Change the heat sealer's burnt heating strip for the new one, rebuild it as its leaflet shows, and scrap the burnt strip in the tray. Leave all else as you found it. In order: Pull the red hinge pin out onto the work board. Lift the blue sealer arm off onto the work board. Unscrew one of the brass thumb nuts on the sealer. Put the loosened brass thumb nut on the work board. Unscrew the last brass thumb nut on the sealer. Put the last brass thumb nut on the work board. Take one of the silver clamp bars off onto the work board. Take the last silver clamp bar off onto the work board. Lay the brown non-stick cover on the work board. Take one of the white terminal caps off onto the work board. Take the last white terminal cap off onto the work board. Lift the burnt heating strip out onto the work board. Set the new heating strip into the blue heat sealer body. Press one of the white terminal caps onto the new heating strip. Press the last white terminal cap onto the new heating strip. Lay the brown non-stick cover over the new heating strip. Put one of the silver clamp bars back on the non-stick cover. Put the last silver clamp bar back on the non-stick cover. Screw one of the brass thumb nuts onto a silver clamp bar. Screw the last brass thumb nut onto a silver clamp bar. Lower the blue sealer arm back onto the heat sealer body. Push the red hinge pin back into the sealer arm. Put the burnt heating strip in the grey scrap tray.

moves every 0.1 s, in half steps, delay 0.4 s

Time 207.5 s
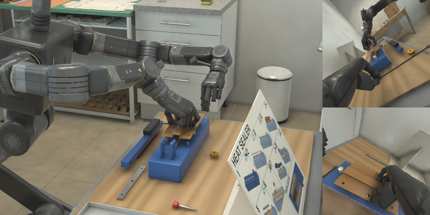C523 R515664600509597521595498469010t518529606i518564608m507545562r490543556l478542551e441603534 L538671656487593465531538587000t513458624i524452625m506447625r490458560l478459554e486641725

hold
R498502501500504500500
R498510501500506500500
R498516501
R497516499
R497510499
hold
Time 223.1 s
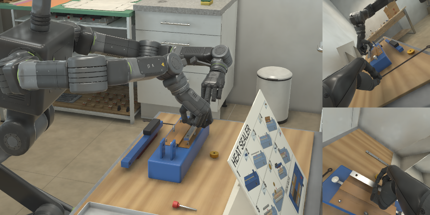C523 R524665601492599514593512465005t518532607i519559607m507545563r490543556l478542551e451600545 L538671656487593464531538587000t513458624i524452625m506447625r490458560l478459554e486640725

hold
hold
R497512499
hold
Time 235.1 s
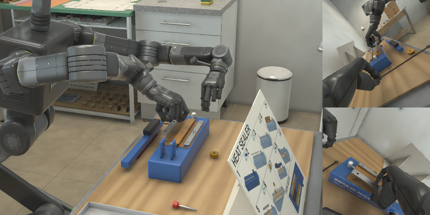C523 R509664606518598494592481466005t519532607i519559609m507545563r490543556l478542551e451595547 L538671656487593464531538587000t513458624i523452625m506447625r490458560l478459554e486640725

R498518501
R498518501
hold
R499518498t500507497
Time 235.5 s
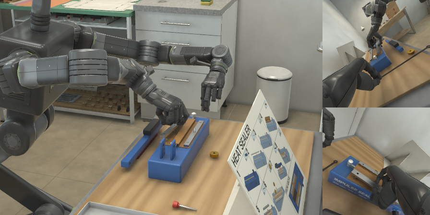C523 R509667606519598495591481464004t519532607i519559609m507545563r490543556l478542551e451597547 L538671656487593464531538587000t513458624i523452625m506447625r490458560l478459554e486640725

hold
hold
hold
R497506499
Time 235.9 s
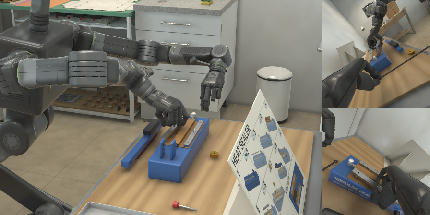C523 R509668606520598496591480464004t519533606i519560608m507545563r490543556l478542551e452598547 L538671656487593464531538587000t513458624i524452625m506447625r490458560l478459554e486640725

R497498499e499490503
R497488499
R498480501
R498474501t499509495
R497472499
R497482499
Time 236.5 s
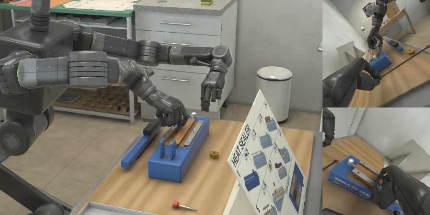C523 R509668606520598496591480464005t519532607i519559608m507545563r490543556l478542551e452598547 L538672656487593464531538587000t513458624i524452625m506447625r490458560l478459554e486641724

hold
hold
R497498499500490500500
R496496500500482500500
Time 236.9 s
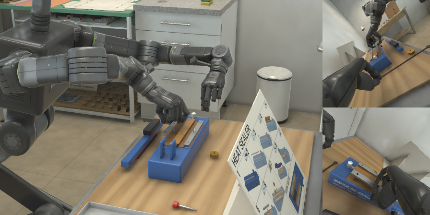C523 R509664606519598495591480464005t518532607i519559609m507545563r490543556l478542551e451596547 L538671656487593464531538587000t513458624i524452625m506447625r490458560l478459554e486640725

R495496499
hold
hold
hold
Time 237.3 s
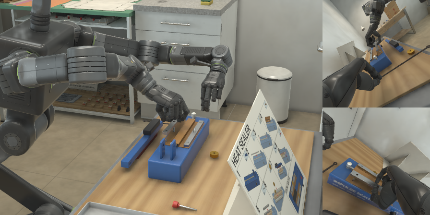C523 R509663606519598496592481466005t518532607i519559609m507545563r490543556l478542551e450595546 L538671656487593464531538587000t513458624i524452625m506447625r490458560l478459554e486640725

R498498501
hold
hold
R498500501503502498500
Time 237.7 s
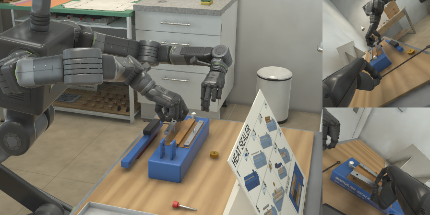C523 R509663606519598497594481471005t518532607i519559609m507545563r490543556l478542551e449595544 L538671656487593464531538587000t513458624i524452625m506447625r490458560l478459554e486640725

R500502500506506499500
R499504498508508498500
R499506498506508499500
R497510499
R498514501502502499500
R498516501
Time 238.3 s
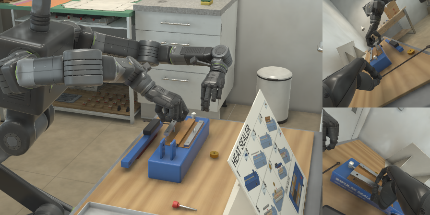C523 R509664606520598499593481469005t518532607i519559609m507545563r490543556l478542551e449596544 L538671656487593464531538587000t513458624i524452625m506447625r490458560l478459554e486640725

R498518501t502509496e506504506
R497518499e506504506
R498514501e506506506
R497510499
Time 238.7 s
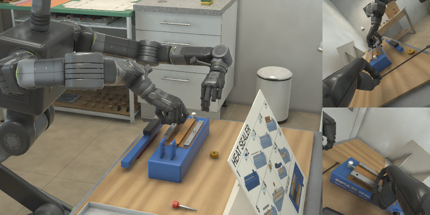C523 R509666606521598501592481466005t518532607i519559609m507545563r490543556l478542551e449598544 L538671656487593464531538587000t513458624i524452625m506447625r490458560l478459554e486640725

hold
hold
hold
hold
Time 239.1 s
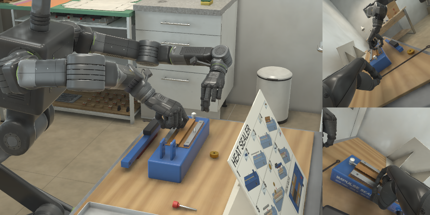C523 R509670607521598501592481466005t519532607i519559609m507545563r490543556l478542551e450599545 L538671656487593464531538587000t513458624i524452625m506447625r490458560l478459554e486640725

Rt500505498i500495498
Rt500501500i500499500
Rt500499500i500501500
R498494501t500498500i500502500
R498478501t500497501i500503500
R498460501t500497500i500504500m500500501r500500501
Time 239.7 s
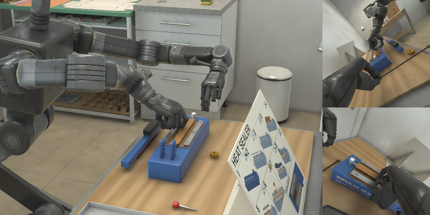C523 R509670606521598501592481466005t519532607i519559609m507545563r490543556l478542551e450600545 L538671656487593464531538587000t513458624i524452625m506447625r490458560l478459554e486640725

R499450498i499505499m500499505r500498504l500500503
R497452499t499500499i499503499m500498507r500499504l501498505
R498466501m500499507r500498507l501497504
Rt499501499m499500506l501498504
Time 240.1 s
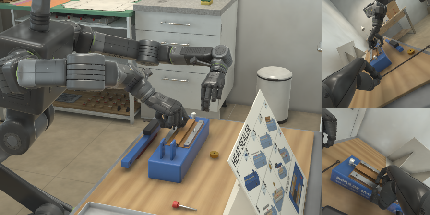C523 R509668607521598501592481466008t518530608i519561609m507545563r490543556l478542551e450599545 L538671656487593464531538587000t513458624i524452625m506447625r490458560l478459554e486640725

R500496500r500499505l500499504
Rm500501503r500500502l500500503
Rr500500502
R497498499m500500501
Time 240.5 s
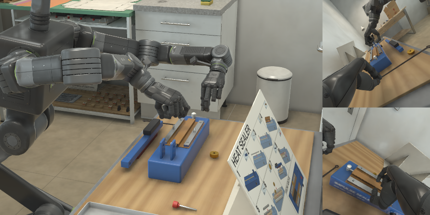C523 R509660607521598501592481466010t518529607i518565608m507543570r490540562l479539556e448595544 L538671656487593464531538587000t513458624i524452625m506447625r490458560l478459554e486640725

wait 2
Rt500499501i499501502m500500501
Rt501493509i499509511m499501512
Rt501479517i500524517m499511532
Rt500467516i504534513m498540546
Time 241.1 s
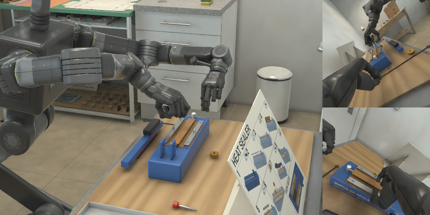C523 R509660606521598501592481466010t517529606i518565608m506543574r490540566l478539559e448595544 L538671656487593464531538587000t513458624i524452625m506447625r490458560l478459554e486640725

Rt498469508i504528505m500559537
Rt498479500i505516499m501545518
Rt498490498i504506498m502526502
Rm501511500
hold
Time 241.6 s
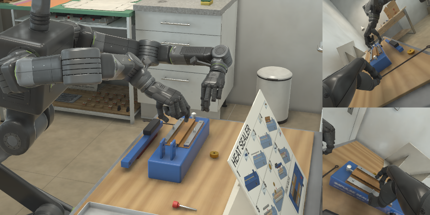C523 R509660606521598501592481466047t518510623i518589625m505554607r490540566l478539559e448595544 L538671656487593464531538587000t513458624i524452625m506447625r490458560l478459554e486640725

hold
hold
R514488492499484503500t500506502i500501500m500498500
R528478484500468504500t500513502i500495500m500493500e468492470
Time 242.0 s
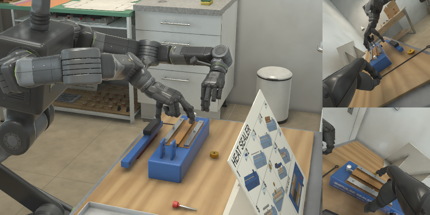C523 R509660606521598501592481466096t516489623i523602626m506603625r490540566l478539559e448595544 L538671656487593464531538587000t513458624i524452625m506447625r490458560l478459554e486640725

R535474477500458507500t500516501i500491500m500488500
R533480478500458507500i500490500m500489500
R531486482499462505500t499509499i500491499m500488499 Lt502496499
R529494483499464505500t499511500i500490500m500488500
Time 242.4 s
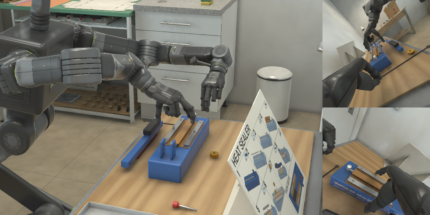C523 R510660606520598501593481469096t515489623i523601626m506606626r490540566l478539559e447595543 L538671656487593464531538587000t513458624i524452625m506447625r490458560l478459554e486640725

R531502482497460506500t500514500i500490500m500488500
R536508479497456506500t500506500i500488500m500488500 Li500499500
R536508479496456505500t500503500i500490500m500490500e504510500
R535508481498458504500t500502500i500495500m500495500e510508506
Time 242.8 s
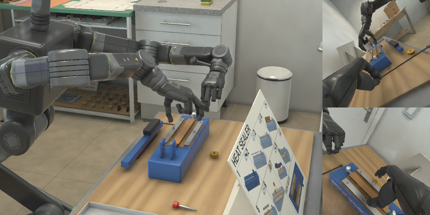C523 R517656602514599505599486495071t515506624i523590626m506592625r490540566l478539559e441594537 L538671656487593464531538587000t513458624i524452625m506447625r490458560l478459554e486640725

R530508484497462502500i500497500m500496500
R530512484495464503500t500503500m500498500 Lt501497499
R533524481493458504500t500503499i500497499m500497499r500500499
R541534478493450504500t500501500i501500500m501500500r499500500 Li501498500
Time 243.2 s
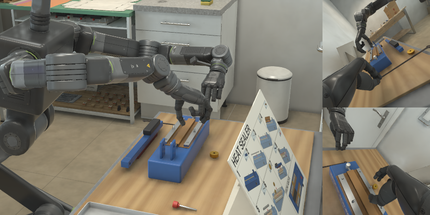C523 R523658599508599506597491522046t515516624i523576626m506577625r490540566l478539559e440596536 L538671656487593465531538587000t513458624i523452625m506447625r490458560l478459554e486640725

R542552477493446504500t500501500
R541562478492448502500i500501500
R530560484494458501500
R520546491496470500500m499500500r501500500
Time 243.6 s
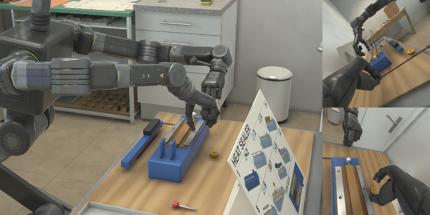C523 R530661595504600505589494546039t515519624i523573625m506573625r490540566l478539559e443600537 L538671656487593464531538587000t513458624i523452625m506447625r490458560l478459554e486640725

R509524495497484499500
hold
hold
R498498501
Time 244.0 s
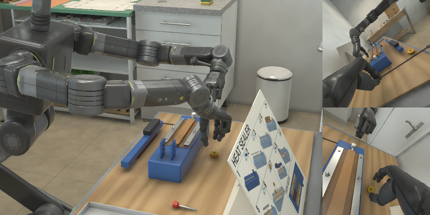C523 R538672591500600501569499573039t515520624i524573625m507574625r489540566l478539559e451614543 L538671656487593465531538587000t513458624i524453625m506447625r490458560l478459554e486640725

hold
hold
R497510499
R497522499
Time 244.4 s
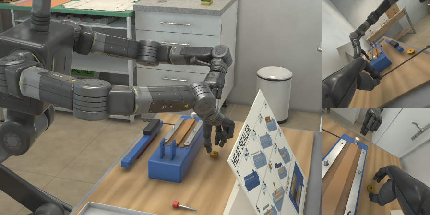C523 R539675590500600500563500577039t515520624i524573625m506574625r490540566l478539559e453617545 L538671656487593464531538587000t513458624i524453625m506447625r490458560l478459554e486640725

R497528499
R498524501t500502500i500498500m500498500e506510506
R498518501t500505500i500496500m500495500
R497514499i500496500
Rt500504500i500496500m500495500
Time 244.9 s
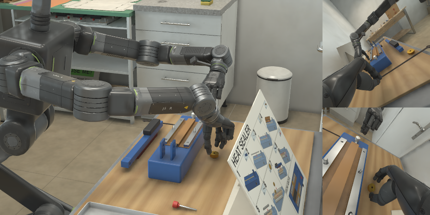C523 R539678590500600500564500577039t515520624i524573625m506574625r490540566l478539559e453619545 L538671656487593464531538587000t513458624i524453625m506447625r490458560l478459554e486640725

Rt500504500i500496500m500495500
R498500501i500496500m500495500
Rt500504500i500496500m500495500
Rt500505500i500496500m500495500
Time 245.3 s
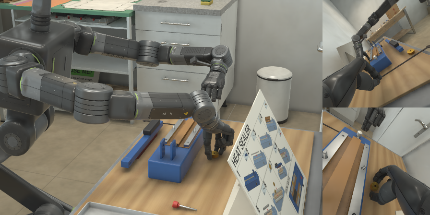C523 R539682590500600500564500577031t515524624i524570625m506570625r490540566l478539559e453620545 L538671656487593465531538587000t513458624i524453625m506447625r490458560l478459554e486641725

Rt500506500i500496500m500495500
Rt500507500i500495500m500498500
Rt500505499i500499500
Rt500509497i500498499m500497498r500500499l500500499
